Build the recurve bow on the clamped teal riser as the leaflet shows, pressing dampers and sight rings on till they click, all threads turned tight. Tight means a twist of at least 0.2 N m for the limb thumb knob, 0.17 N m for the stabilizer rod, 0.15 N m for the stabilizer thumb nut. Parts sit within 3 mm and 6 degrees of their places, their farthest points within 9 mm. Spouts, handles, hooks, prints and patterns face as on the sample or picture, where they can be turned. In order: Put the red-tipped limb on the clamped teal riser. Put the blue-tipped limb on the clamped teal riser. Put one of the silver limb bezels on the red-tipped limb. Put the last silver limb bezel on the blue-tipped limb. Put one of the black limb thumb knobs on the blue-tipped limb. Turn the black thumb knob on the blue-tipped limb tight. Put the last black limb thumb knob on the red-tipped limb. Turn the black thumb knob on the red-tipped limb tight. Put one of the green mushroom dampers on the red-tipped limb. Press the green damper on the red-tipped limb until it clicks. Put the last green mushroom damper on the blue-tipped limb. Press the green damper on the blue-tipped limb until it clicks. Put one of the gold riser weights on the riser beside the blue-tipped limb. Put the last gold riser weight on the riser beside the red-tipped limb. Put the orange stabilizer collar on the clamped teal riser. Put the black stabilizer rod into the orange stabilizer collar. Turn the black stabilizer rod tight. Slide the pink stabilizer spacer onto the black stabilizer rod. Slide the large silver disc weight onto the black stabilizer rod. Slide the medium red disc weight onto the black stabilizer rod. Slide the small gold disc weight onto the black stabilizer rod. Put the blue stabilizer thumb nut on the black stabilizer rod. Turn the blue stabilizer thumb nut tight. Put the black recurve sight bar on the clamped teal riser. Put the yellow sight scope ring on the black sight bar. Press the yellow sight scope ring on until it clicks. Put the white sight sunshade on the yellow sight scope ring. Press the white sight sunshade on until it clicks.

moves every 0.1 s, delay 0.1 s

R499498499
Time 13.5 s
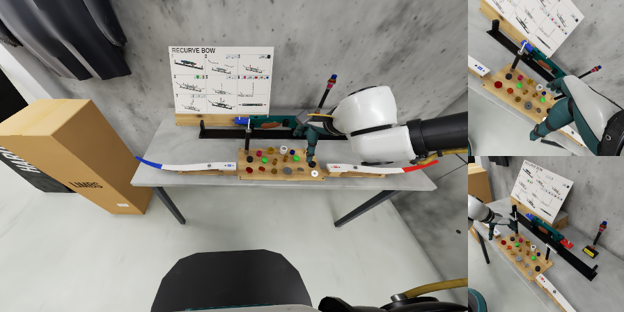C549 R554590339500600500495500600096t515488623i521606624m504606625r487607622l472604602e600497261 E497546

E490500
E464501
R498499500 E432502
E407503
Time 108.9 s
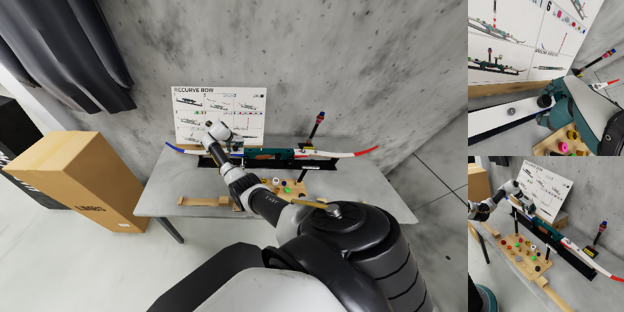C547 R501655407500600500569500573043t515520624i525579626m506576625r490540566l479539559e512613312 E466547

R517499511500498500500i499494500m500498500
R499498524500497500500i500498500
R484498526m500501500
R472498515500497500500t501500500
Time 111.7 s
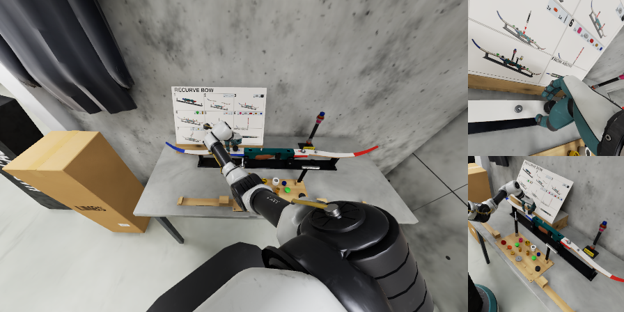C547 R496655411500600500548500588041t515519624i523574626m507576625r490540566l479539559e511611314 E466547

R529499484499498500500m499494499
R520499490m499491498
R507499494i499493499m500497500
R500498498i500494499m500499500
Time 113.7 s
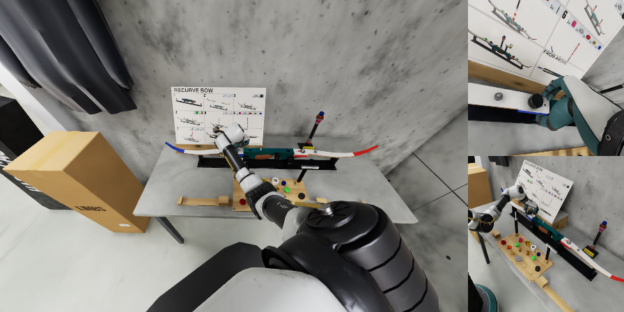C547 R506655411500600500536500593040t515519624i524574626m506574625r490540566l479539559e522617311 E466547

R469498511500497500500
R468498497501497500500
R482499484501497500500t504507500
R502499475t501502500
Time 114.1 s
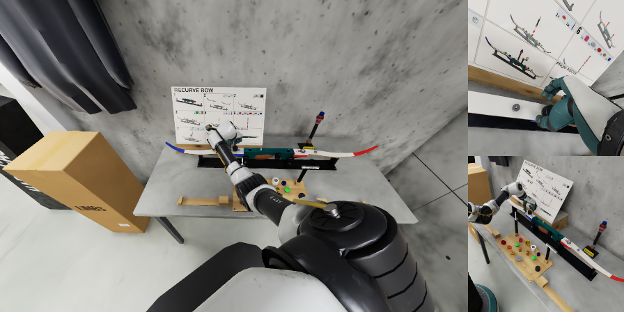C547 R495655414500600500532500595041t515518624i524574626m506574625r490540566l479539559e515612315 E466547

R520498478500498500500
R532498487500497499500
R531499500499497499500m498491498
R520499513499498500500m499494498
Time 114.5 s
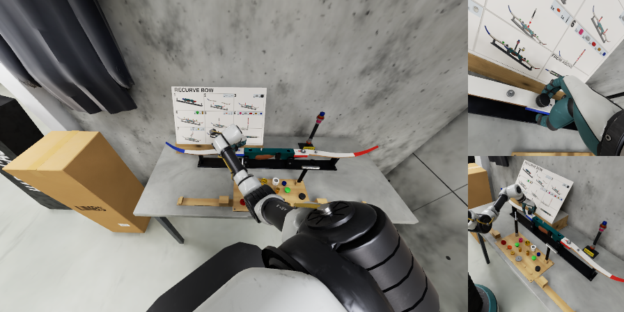C547 R503655408500600501528499596043t515520624i525579626m507576626r490540566l479539559e522619308 E466547

R498498521500498500500i499496499m500499500
R478498519500498500500i500499500
R468498508500497500500
R468497495501497500500i500501500
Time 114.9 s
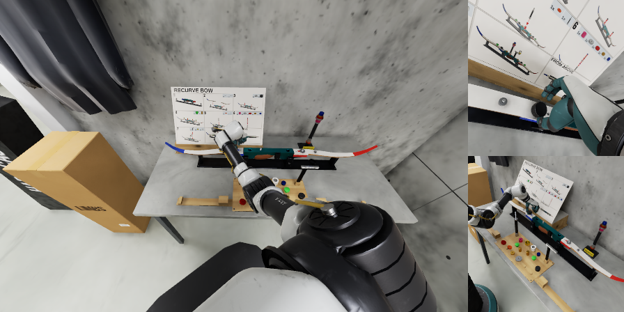C547 R501656415500600499525501597045t510514624i524574625m506574625r490540566l479539559e520614314 E466547

R484498483501498500500t504506500
R503499475501498500500t501502500
R522499479500497500500
R533498490500497500500t500499500
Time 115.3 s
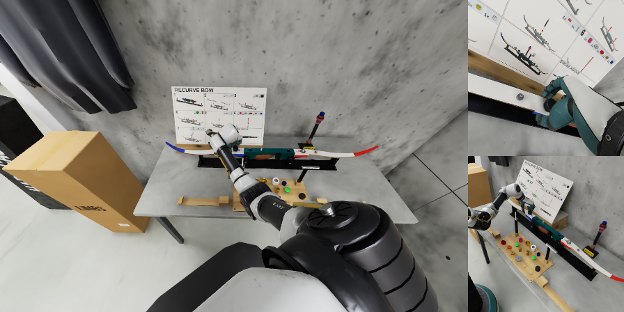C547 R497655409500600501521499598042t515520625i524574625m507580626r490540566l479539559e519617310 E466547

R530500503499498500500m498491498
R518500514499498500500i499494500
R496497520500498500500i499496500m500499500
R477497518500498500500i500499500m500501500
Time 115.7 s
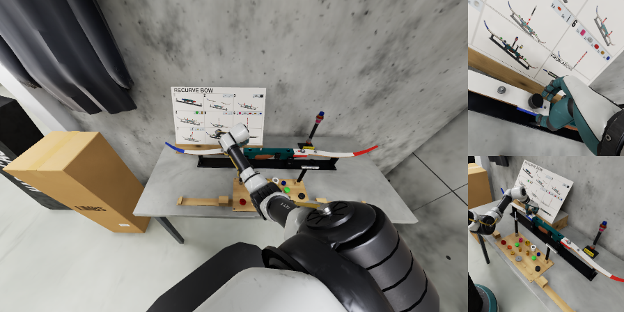C547 R506656412500600500517500599040t515519625i524574626m506573625r490540566l479539559e526618311 E466547

R467498505500497500500
R469498492501497500500t504504500i500501500
R485499481501498500500t504507500
R505498476500498500500t501502500
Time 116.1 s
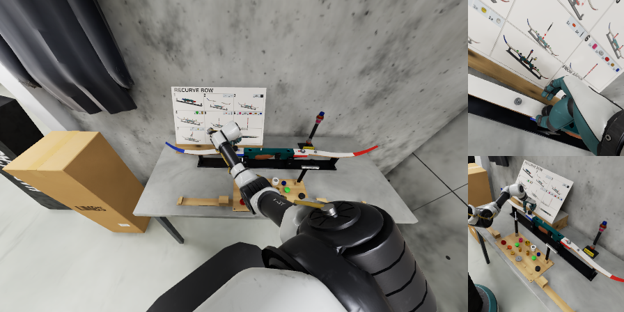C547 R495656413500600500513500599041t515518625i524574625m506574625r490540566l479539559e518614313 E466547

R524498482500497500500
R534498493500497500500
R530499506499498500500m499491499
R516499516499498499500i499494500
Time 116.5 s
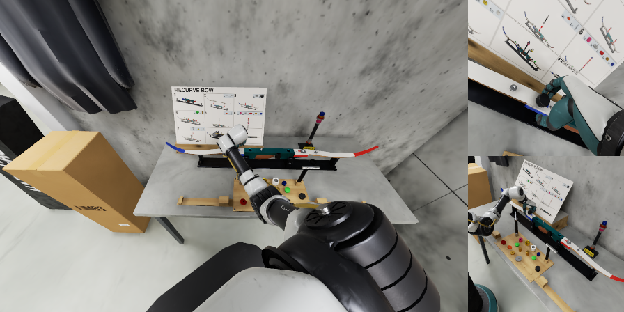C547 R504655408500600500509500600043t515520625i525579626m506576625r490540566l479539559e527620308 E466547

R493498520500498500500i499496500m500499500
R475498515500498500500i500499500
R468498502501497500500
R469498489501497500500
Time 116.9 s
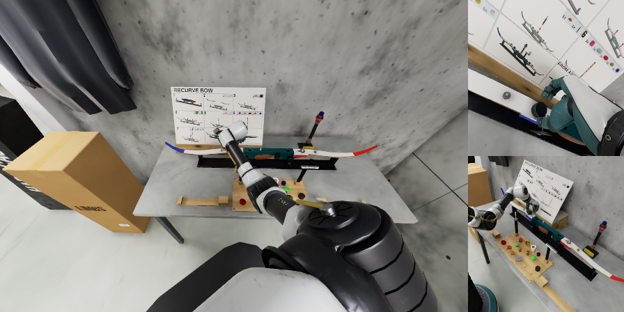C547 R500656415500600499506501600045t510514625i524574626m506574625r490540566l479539559e523615314 E466547

R487499480501497500500t505506500
R508499476500498500500t501502500
R525498484500498500500
R534498497500497500500t499500500
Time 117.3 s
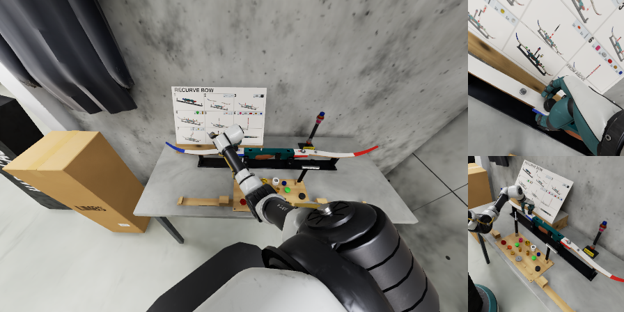C547 R497656408499600500502500600042t516520625i524574626m507580626r490540566l479539559e523619309 E466547

R529499509m499492499
R515499517499498499500m499494499
R492498519500497500500m500499500
R474498513
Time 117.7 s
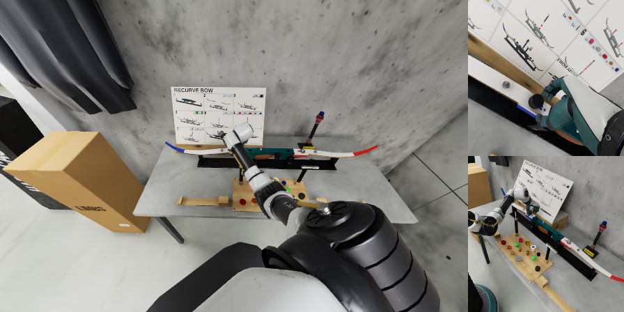C547 R504656414500600500497500600040t515519625i524574626m506573625r490540566l479539559e527616313 E466547

R467498499500498500500
R470497486501497500500t505503500
R487497479501497500500t508506500
R509499477500498500500t502502500
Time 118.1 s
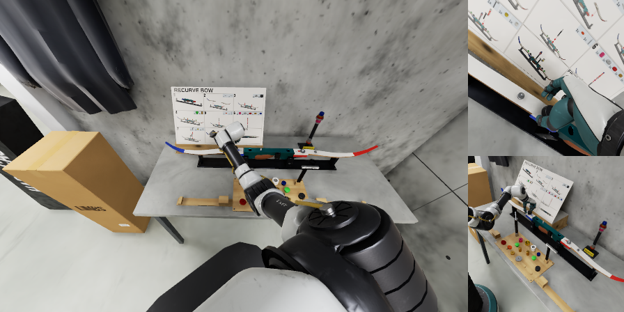C547 R495656412500600500494500600041t514519625i524574626m506574625r490540566l479539559e522616313 E466547

R526498487500498500500
R534498499500497500500t499500500
R530499504
R518500501m499493498
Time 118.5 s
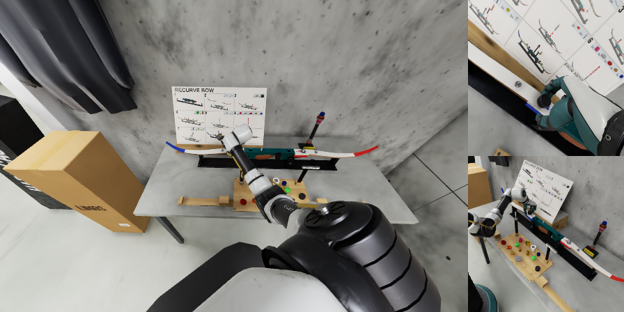C547 R505656409500600500490500599043t515520625i525579626m507575626r490540566l479539559e533619309 E466547

Ri498494499m500498499
Rm500501500
hold
R498498502i500496499
